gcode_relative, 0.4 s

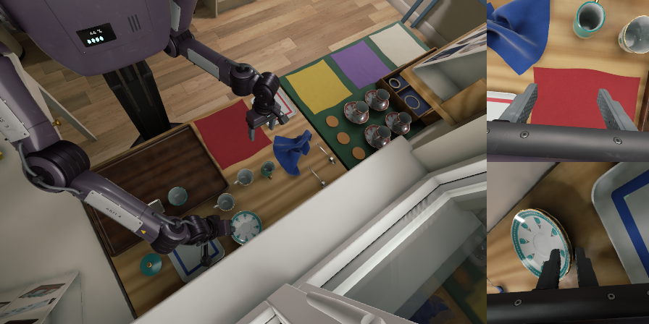R 594 32 35, 23 48 -85, -36 -77 -53, 19. L 366 307 139, 21 0 -98, 1 -100 0, 77. Base. Camera 621 -41 886, -24 28 -93, 54 83 12

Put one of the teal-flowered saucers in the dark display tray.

T1 G91 G1 X0.8 Y1.3 Z-2.9
